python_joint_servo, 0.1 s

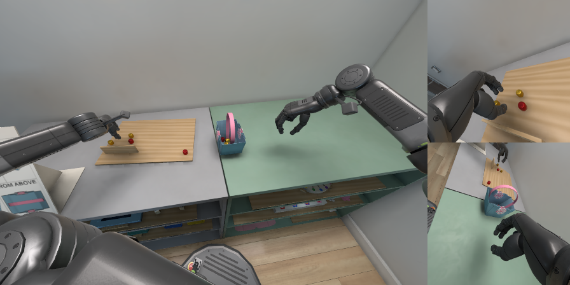R joints 88 23 -72 61 109 -80 -55, 569 -71 141, 0 0 -100, -2 100 0, 22, tips 15 28 125, 24 65 125, 6 65 125, -10 40 66, -21 39 60. L joints 95 105 -103 117 31 -65 88, 365 613 84, 22 19 -96, -52 -80 -28, 30, tips 15 -25 124, 24 -69 126, 7 -70 125, -10 -40 66, -22 -39 59. Torso joints 278. Base. Head 22 44. Camera 93 33 508, 63 27 -73, 37 -93 -2
right.servo_j([1.544, 0.407, -1.260, 1.062, 1.895, -1.396, -0.959])
right.gripper.move(0.022)
right.move_thumb(0.015, 0.028, 0.125)
right.move_index(0.024, 0.065, 0.125)
right.move_middle(0.006, 0.065, 0.125)
right.move_ring(-0.010, 0.040, 0.066)
right.move_little(-0.021, 0.039, 0.060)
left.servo_j([1.665, 1.835, -1.791, 2.048, 0.536, -1.130, 1.528])
left.gripper.move(0.030)
left.move_thumb(0.015, -0.025, 0.124)
left.move_index(0.024, -0.069, 0.126)
left.move_middle(0.007, -0.070, 0.125)
left.move_ring(-0.010, -0.040, 0.066)
left.move_little(-0.022, -0.039, 0.059)
torso.move(0.278)
base.move(0.000, 0.000, 0.000)
head.move(0.378, 0.764)

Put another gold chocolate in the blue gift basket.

right.move_thumb(0.015, 0.029, 0.125)
right.move_ring(-0.010, 0.040, 0.065)
right.move_little(-0.022, 0.039, 0.059)
left.servo_j([1.638, 1.825, -1.753, 1.894, 0.664, -1.115, 1.401])
left.gripper.move(0.029)
left.move_thumb(0.015, -0.024, 0.124)
left.move_little(-0.021, -0.039, 0.058)
